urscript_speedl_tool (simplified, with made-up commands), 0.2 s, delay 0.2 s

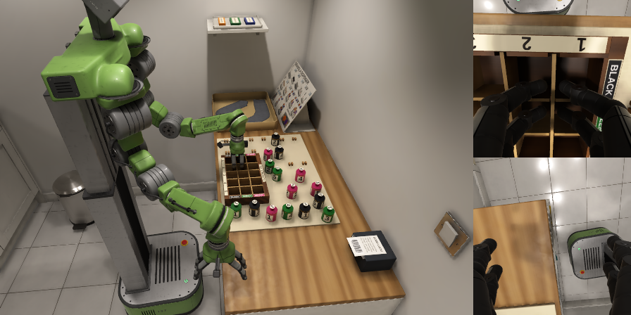R -50 859 494, 0 100 0, -100 0 0, 126, tips 18 -74 147, 18 74 147, -18 74 147, -18 -74 147. L 2 939 1095, 0 100 0, -9 0 100, 13, tips 18 15 146, 18 -14 146, -18 -14 147, -18 15 146. Base. Camera 992, 0 63 77, 100 0 0

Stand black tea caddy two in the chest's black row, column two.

right: speedl(in_tool([0.000, 0.000, 0.000, 0.00, 0.00, 0.00]), a=5)
right: rq_move(0)
right: set_thumb([0.000, 0.000, 0.000])
right: set_index([0.000, 0.000, 0.000])
right: set_middle([0.000, 0.000, 0.000])
right: set_ring([0.000, 0.000, 0.000])
left: speedl(in_tool([-0.049, 0.049, -0.086, 0.00, 0.09, 0.42]), a=5)
left: rq_move(145)
left: set_thumb([0.000, 0.011, 0.002])
left: set_index([0.000, -0.012, 0.000])
left: set_middle([0.000, -0.013, 0.000])
left: set_ring([0.000, 0.011, 0.000])
set_base([0.000, 0.000, 0.00])
